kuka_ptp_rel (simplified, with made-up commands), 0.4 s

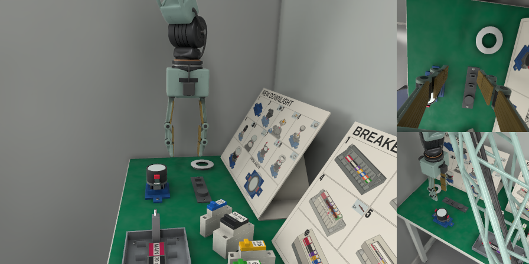R joints 37 48 94 0 39 144, 692 -497 103, -2 2 -100, -1 -100 -1, 73. Torso joints 164. Base. Camera -162 -405 399, 95 -14 -27, -15 -99 1

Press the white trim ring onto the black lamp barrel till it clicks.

PTP_REL {A1 -0.01, A2 7.12, A3 -13.39, A4 0.11, A5 6.11, A6 -0.09}
GRIP(90.9)
